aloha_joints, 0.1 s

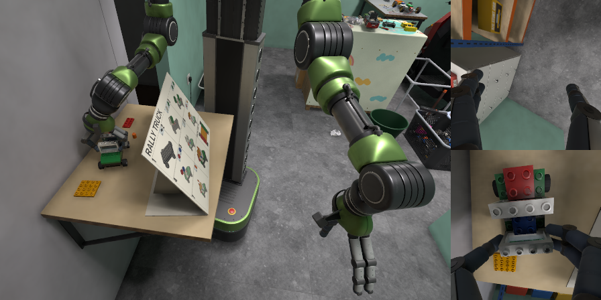R joints -5 -4 89 -38 -69 -107, 467 -253 66, 0 0 -100, -51 86 0, 58, tips 0 -39 136, 12 37 137, -12 37 137. L joints 28 38 44 0 -101 0, 617 500 140, 31 16 -94, -83 -43 -34, 126, tips 0 75 145, 12 -74 147, -12 -74 147. Torso joints 835. Base. Camera 921 316 662, -69 -22 -69, -34 94 4
[0.481, 0.658, 0.766, 0.001, -1.768, -0.002, 1.00, 0.000, 0.075, 0.145, 0.012, -0.074, 0.147, -0.012, -0.074, 0.147, -0.080, -0.068, 1.545, -0.663, -1.208, -1.874, 0.46, 0.000, -0.039, 0.136, 0.012, 0.037, 0.137, -0.012, 0.037, 0.137, 0.835, 0.000, 0.000, 0.000]

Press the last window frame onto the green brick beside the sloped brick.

[0.480, 0.659, 0.764, 0.001, -1.767, -0.002, 1.00, 0.000, 0.075, 0.145, 0.012, -0.074, 0.147, -0.012, -0.074, 0.147, -0.079, -0.063, 1.527, -0.663, -1.200, -1.870, 0.35, 0.000, -0.034, 0.136, 0.012, 0.033, 0.137, -0.012, 0.034, 0.136, 0.835, 0.000, 0.000, 0.000]
